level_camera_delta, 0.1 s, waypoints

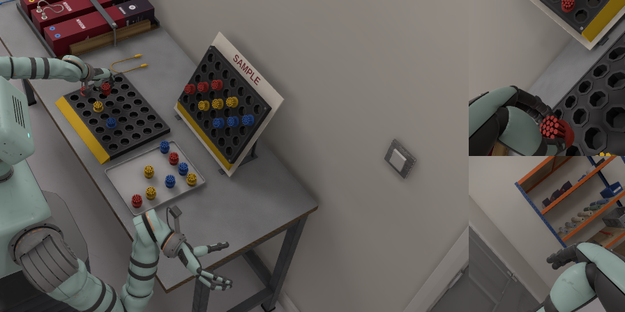R 116 1257 692, 99 8 7, 7 0 -100, 81, tips 13 -10 103, 18 89 104, 3 90 105. L -292 1598 1564, 7 98 16, -74 16 -65, 22, tips 13 -21 104, 20 -56 106, 5 -56 105. Base. Camera 2491, 8 78 63, 99 -11 0

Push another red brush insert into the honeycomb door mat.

R500500499500500500500 L482528524484490504485t502482495i498511497m500506498 B500500500
